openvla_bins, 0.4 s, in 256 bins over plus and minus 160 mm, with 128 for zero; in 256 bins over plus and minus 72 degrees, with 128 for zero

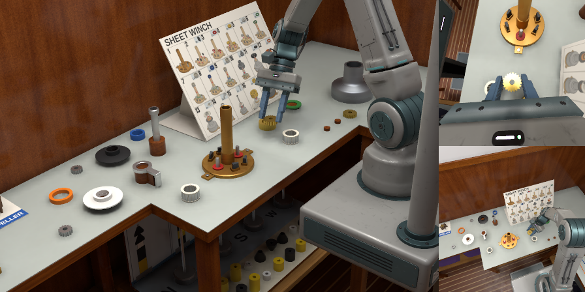R 137 -79 1636, -21 98 6, -87 -21 45, 38. Base. Camera 806, -4 -87 -49

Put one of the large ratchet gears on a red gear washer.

79 152 83 128 128 128 70 128 128 128
